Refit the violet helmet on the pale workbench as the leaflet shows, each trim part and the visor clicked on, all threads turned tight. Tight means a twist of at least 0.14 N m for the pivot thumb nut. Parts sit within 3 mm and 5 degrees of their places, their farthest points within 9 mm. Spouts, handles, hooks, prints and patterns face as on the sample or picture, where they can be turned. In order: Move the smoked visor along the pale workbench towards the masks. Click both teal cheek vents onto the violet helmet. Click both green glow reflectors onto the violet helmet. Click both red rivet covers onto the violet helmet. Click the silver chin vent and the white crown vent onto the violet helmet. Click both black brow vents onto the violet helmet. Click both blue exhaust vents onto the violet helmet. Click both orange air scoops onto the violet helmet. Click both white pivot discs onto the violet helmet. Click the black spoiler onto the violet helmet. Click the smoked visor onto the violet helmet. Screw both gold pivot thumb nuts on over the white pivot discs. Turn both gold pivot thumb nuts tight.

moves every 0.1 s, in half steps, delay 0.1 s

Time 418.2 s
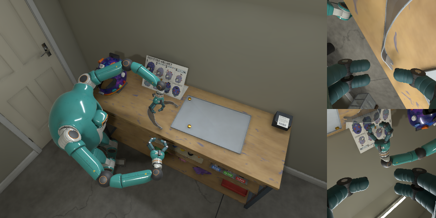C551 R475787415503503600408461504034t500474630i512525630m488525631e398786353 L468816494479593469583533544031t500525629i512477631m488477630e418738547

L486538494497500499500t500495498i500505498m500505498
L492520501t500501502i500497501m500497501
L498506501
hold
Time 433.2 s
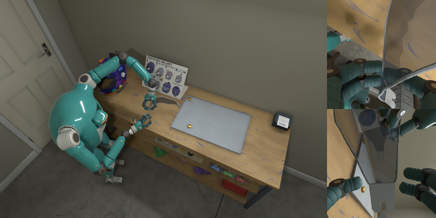C551 R457823483581500559501400498053t500465632i512537632m488533632e368834387 L451821504480590462598520498000t500509630i512494630m488494630e408738568

hold
hold
hold
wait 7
R497498499498504501500
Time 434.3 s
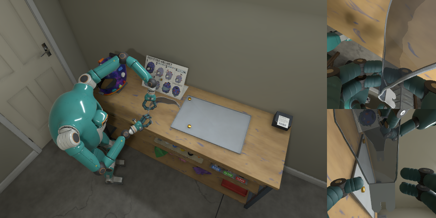C551 R457823483581500559501400498050t500466631i512533632m488533632e368834387 L451821504480590462598520498000t500509630i512494630m488494630e408738568

R492496496494508502500e506498498
hold
R499500498498502501500
Lm500518488
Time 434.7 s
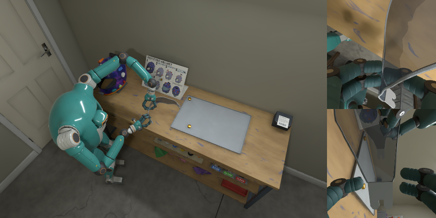C551 R456822483583502556502400501050t500466631i512533632m488533632e369834387 L451821504480590462598520498000t500509630i512494630m488494630e408738568

R500500500
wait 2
Rt500504499i500495499m500495499
hold
Ri500495499
Ri500495499m500494499
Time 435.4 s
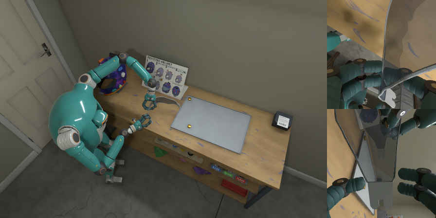C551 R456822482583502556502400501043t500470630i512530631m488529631e369834387 L451821504480590462598520498000t500509630i512494630m488494630e408738568

Rt500507500i500495500
Ri500495500m500495500
Rt500505500i500495500m500495500
Rt500497499i500499499m500495500
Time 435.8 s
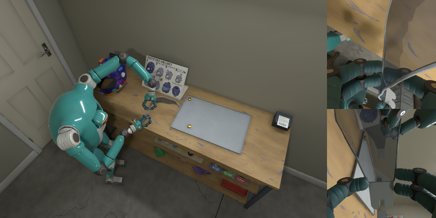C551 R456822482583502556502400501033t500475630i512525631m488524631e369834387 L451821504480590462598520498000t500509630i512494630m488494630e408738568

Rt500498499i500499499m500499500
Rt500508496i500493497m500494497
Rt500518491i500486494m500489494
Rt500523487i500481491m500484491
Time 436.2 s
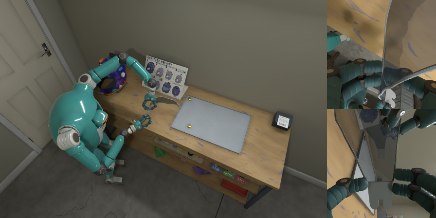C551 R456822482583502556502400501031t500474629i512523630m488521630e369834387 L451821504480590462598520498000t500509630i512495630m488494630e408738568

Rt500520489m500484492
Rt500521489i500481491m500482491
Rt500517491i500483492m500485494
Rt500515493i500485494m500488496
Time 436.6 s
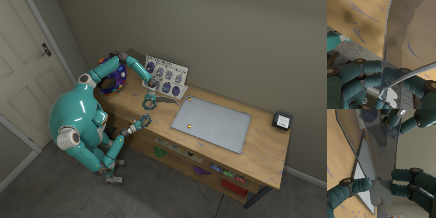C551 R456822482583503556502400501025t500478628i512521630m488519629e369834387 L451821504481590462598520498000t500509630i512494630m488494630e408738568

Rt500513494i500488495m500490497
Rt500511495i500490496m500491497 Lt500490493i500509493m500509494
Rt500508495i500492496m500493497 Lt500499500i500501500m500501500
Rt500506497i500494497m500495498 Lt500502500i500499500m500499500
Rt500503498i500496498m500497499 L499500498t500503500i500497500m500497500
Rt500501500i500499499m500499500 Lt500504500i500496500m500496500
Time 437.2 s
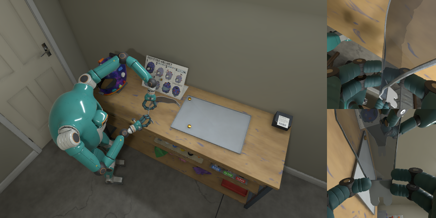C551 R456822482583503556502400501025t500478628i512521630m488519629e369834387 L451821504481590462598520498000t500510630i512494630m488494631e408738568

Lt500508500i500491500m500490500
Lt500514500i500484500m500483500
hold
hold
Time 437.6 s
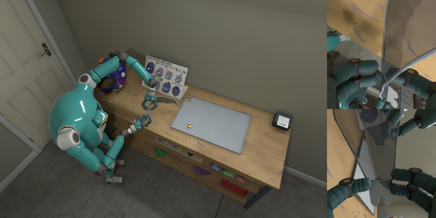C551 R456822483583503556502400501025t500477628i512521631m488519630e369834387 L451821504481590462598520498017t500519630i512485630m488485631e408738568

hold
hold
Lt500500499
hold
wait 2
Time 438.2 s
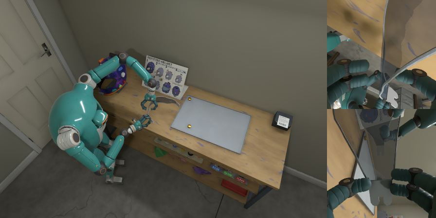C551 R456822482583503556502400501025t500477628i512521631m488519630e369834387 L451821504481590462598520498034t500526629i512476630m488475631e408738568

hold
L501494497
L503484495
L504472492
L505462490
L507462487
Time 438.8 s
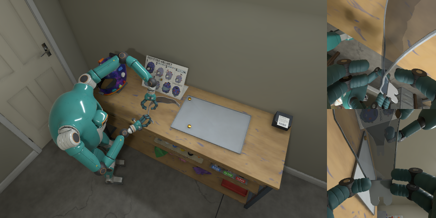C551 R456822482583503556502400501025t500477628i512521631m488519630e369834387 L452817503480590462598520498034t500526629i512476630m488475631e408737568

L505470490
L503482495
L501492497
hold
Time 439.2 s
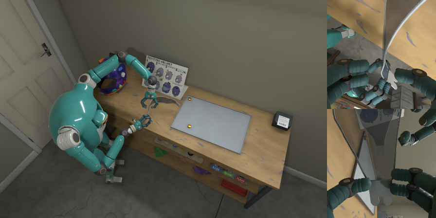C551 R456822482583503556502400501025t500477628i512521631m488519630e369834387 L453811501481590462598520498034t500526629i512476630m488475631e408734567

hold
hold
R500488481502496499500 L501484504498496501500
R500476460502492499500 L506464506496492499500
R498464435502490499500t500500501i500498499m500499499 L512444511493482498500e476472518
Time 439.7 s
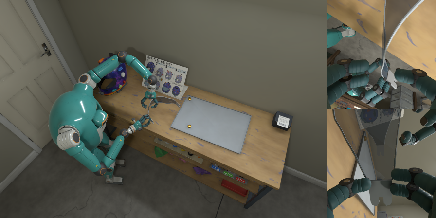C551 R456822481582503557502400501025t500477628i512521631m488519630e370833385 L453809501481590461598520499034t500526629i512476630m488475631e407734567

R499454418502486499500 L516430518489474499500
R500448408501484497500 L522420522487468498500
R498448406501482497500 L524420524485466498500
R496446403502482499500 L524420524481464500500
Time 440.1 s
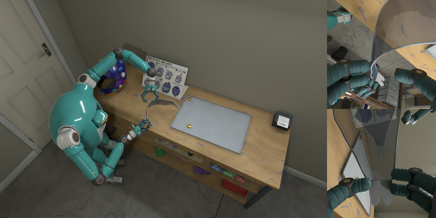C551 R456812464576502565502400501026t500477628i512521631m488519630e373822363 L457795505490587452597519515034t500526629i512476630m488475631e401728572

R498446402502482499500 L525418526479464500500
R498448402501484497500 L525420528479464500500
R496448403501484497500 L525420528477464501500
R494448401502484499500 L525420526476466503500e467488521
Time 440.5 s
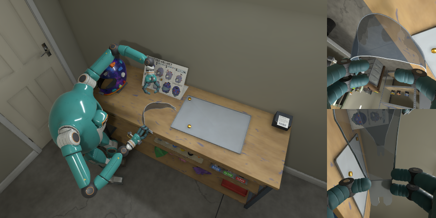C551 R455800443567501574501400501026t500477628i512521631m488519630e370801340 L463777510505579439590523538034t500526629i512476630m488475631e393725579

R495448403504484499500 L527422525474466504500e473486515
R494454409503484497500 L526426523474468504500
R496460422501486497500 L522436522477474505500
R497468438502490499500e474462485 L516452518482480504500
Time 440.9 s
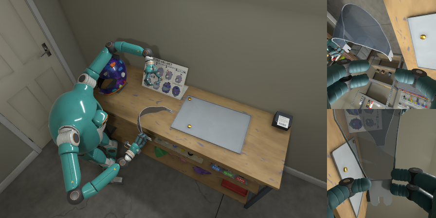C551 R454790424559500581501400500026t500477628i512521631m488519630e361782329 L469761515519568429578533553034t500526629i512476630m488475631e387723583

R497476457502494499500e481478491 L512466513486486502500
R499488477502496499500e492490496 L506480506492492501500
Re497502499
hold
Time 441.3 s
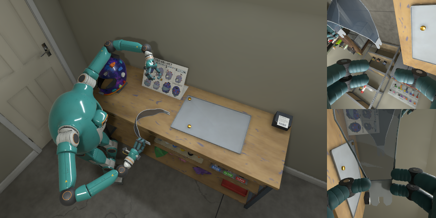C551 R453784412553500585500400500026t500477628i512521631m488519630e357775326 L472751518527559424570542558034t500526629i512476630m488475631e384722584

hold
hold
hold
L499502498
hold
